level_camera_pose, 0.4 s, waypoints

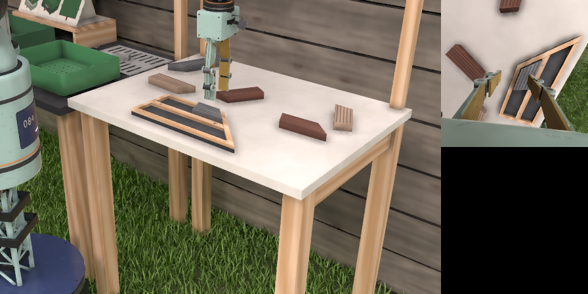R 4 632 1669, 0 100 0, -45 0 -89, 80. Base. Camera 726, 1 45 89, 100 -2 0
R501658667500600500455500411080 B500500500

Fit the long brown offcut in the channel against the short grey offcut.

R513660690500600500502500400080
